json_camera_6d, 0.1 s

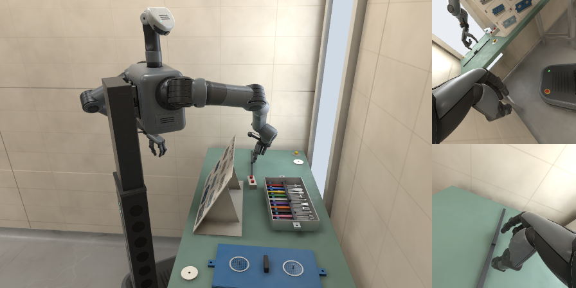R 220 72 1691, -27 87 41, 24 -35 90, 40, tips 17 8 124, 27 85 125, 6 44 75, -13 40 67. L -345 59 1806, 1 91 41, -94 -13 32, 19, tips 17 -29 123, 25 -65 124, 6 -64 124, -13 -40 67. Base. Camera 810, -1 -91 -40
{"right": {"position": [0.220, 0.072, 1.691], "rotation": [-0.931, -0.346, 0.111, 0.239, -0.352, 0.905], "gripper": 0.040, "thumb": [0.017, 0.008, 0.124], "index": [0.027, 0.085, 0.125], "middle": [0.006, 0.044, 0.075], "ring": [-0.013, 0.040, 0.067]}, "left": {"position": [-0.345, 0.059, 1.806], "rotation": [-0.343, 0.388, -0.856, -0.939, -0.128, 0.318], "gripper": 0.019, "thumb": [0.017, -0.029, 0.123], "index": [0.025, -0.065, 0.124], "middle": [0.006, -0.064, 0.124], "ring": [-0.013, -0.040, 0.067]}, "base": [0.000, 0.000, 0.000]}

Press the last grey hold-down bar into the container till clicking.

{"right": {"position": [0.214, 0.070, 1.715], "rotation": [-0.926, -0.354, 0.132, 0.261, -0.349, 0.900], "gripper": 0.040, "thumb": [0.017, 0.008, 0.124], "index": [0.027, 0.085, 0.125], "middle": [0.006, 0.044, 0.075], "ring": [-0.013, 0.040, 0.067]}, "left": {"position": [-0.345, 0.059, 1.806], "rotation": [-0.343, 0.388, -0.855, -0.939, -0.128, 0.318], "gripper": 0.019, "thumb": [0.017, -0.029, 0.123], "index": [0.025, -0.065, 0.124], "middle": [0.006, -0.064, 0.124], "ring": [-0.013, -0.040, 0.066]}, "base": [0.000, 0.000, 0.000]}
